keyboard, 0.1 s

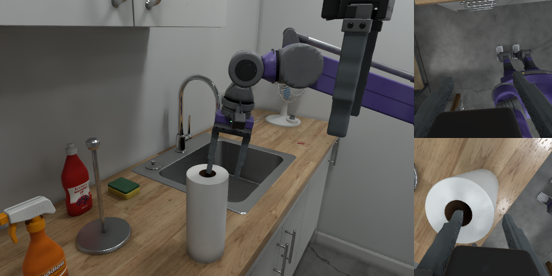R 46 317 602, -14 99 2, 98 14 -14, 53. L 159 91 316, 0 100 0, 55 0 84, 80. Camera 553, 1 37 93, 100 -3 0

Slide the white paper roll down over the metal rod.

R> f6
